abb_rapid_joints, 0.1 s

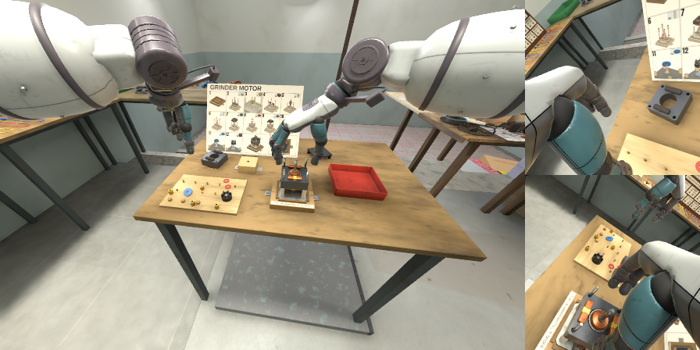R joints -33 134 76 104 126 -56 -37, 694 -60 152, -1 1 -100, 6 100 1, 79, tips 21 9 153, 33 108 155, 9 108 155. L joints 146 56 -97 117 68 -100 98, 728 280 175, 0 0 -100, -75 -66 0, 52, tips 22 -9 153, 21 -108 155, 8 -55 93. Torso joints 278. Base. Head 4 38. Camera 264 7 420, 79 6 -61, 7 -100 0
T_ROB_R: MoveAbsJ [-33.0,134.4,75.9,104.5,125.8,-56.0,-36.8], vmax, fine, tool0;
T_ROB_R: g_MoveTo 78.8;
T_ROB_R: Set_thumb [20.7,8.8,153.3];
T_ROB_R: Set_index [33.4,108.2,154.9];
T_ROB_R: Set_middle [9.3,107.9,154.6];
T_ROB_L: MoveAbsJ [146.1,55.6,-97.1,116.6,67.7,-100.1,97.7], vmax, fine, tool0;
T_ROB_L: g_MoveTo 51.8;
T_ROB_L: Set_thumb [21.5,-8.9,153.2];
T_ROB_L: Set_index [21.4,-107.7,154.7];
T_ROB_L: Set_middle [8.0,-54.6,92.8];
Set_torso [278.2];
Set_base [0.0,0.0,0.0];
Set_head [4.3,37.9];

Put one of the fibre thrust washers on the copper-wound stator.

T_ROB_R: MoveAbsJ [-30.5,132.5,77.2,104.1,126.4,-58.7,-34.2], vmax, fine, tool0;
T_ROB_R: g_MoveTo 87.8;
T_ROB_R: Set_thumb [21.2,4.1,153.3];
T_ROB_R: Set_index [33.4,112.3,154.9];
T_ROB_R: Set_middle [9.2,112.3,154.5];
T_ROB_L: MoveAbsJ [144.2,49.5,-98.6,114.7,68.9,-105.9,112.1], vmax, fine, tool0;
T_ROB_L: g_MoveTo 37.7;
T_ROB_L: Set_thumb [23.1,-20.0,140.0];
T_ROB_L: Set_index [22.9,-97.3,142.5];
T_ROB_L: Set_middle [8.0,-54.6,92.6];
Set_torso [277.4];
Set_base [-0.1,0.0,0.0];
